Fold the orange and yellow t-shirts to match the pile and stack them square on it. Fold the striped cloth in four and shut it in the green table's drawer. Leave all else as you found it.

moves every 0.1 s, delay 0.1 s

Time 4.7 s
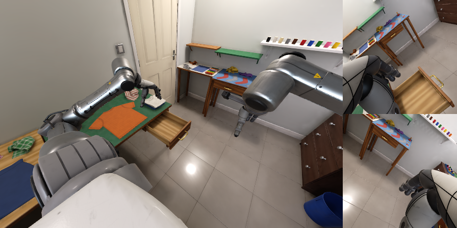C540 R569586333500600500570500571104t509490633i525612635m507613635r489613631e617542257 L468593387500600500430500429104t509510633i525388635m506387635r489387631e385586330 E545541

E604503
E616503
E607503
E580502
hold
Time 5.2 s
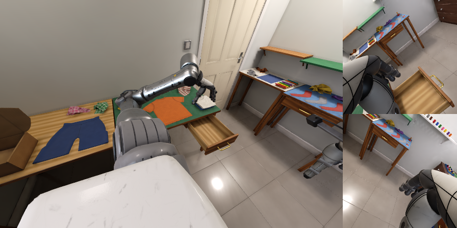C541 R610586284500600500596500528104t509490633i525612635m507613635r489613631e615542195 L548593381500600500404500472104t509510633i525388635m506387635r489387631e447585371 E574542

hold
hold
hold
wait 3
E493502
E474505
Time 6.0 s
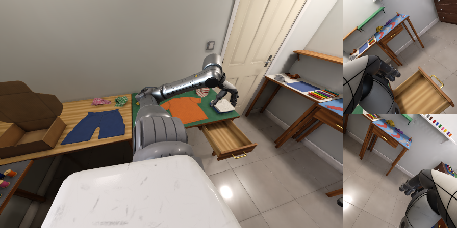C541 R615586271500600500598500517104t509490633i525612635m507613635r489613631e610542182 L565593374500600500402500483104t509510633i525388635m506387635r489387631e463585376 E580542

E445510
E411515
E381521
E357525
E342528
